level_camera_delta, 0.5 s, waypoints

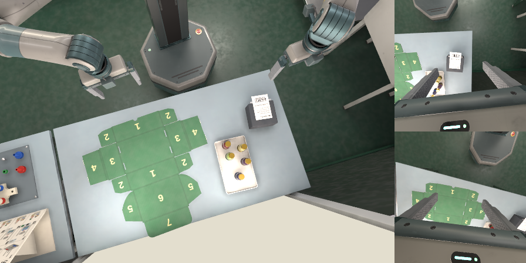R -275 799 277, 0 100 0, 93 0 38, 128. L 319 766 334, 0 100 0, 93 0 38, 128. Base. Camera 1132, 0 99 15, 100 0 0

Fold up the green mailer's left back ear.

R500500500 L500500500 B513433497
